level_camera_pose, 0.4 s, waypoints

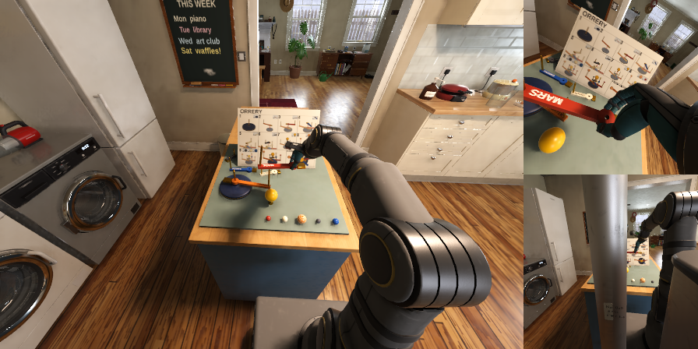R 117 402 514, -30 95 6, 19 0 98, 25, tips 12 21 104, 19 58 105, 5 59 105. Base. Head 3 41. Camera 1475, 0 66 75, 100 0 0
R529600379470595506519500598025t500500500i500500500m500500500 B500500500 E500500

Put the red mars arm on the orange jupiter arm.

R500603387469595503511500599010t503529488i498485495m499486494
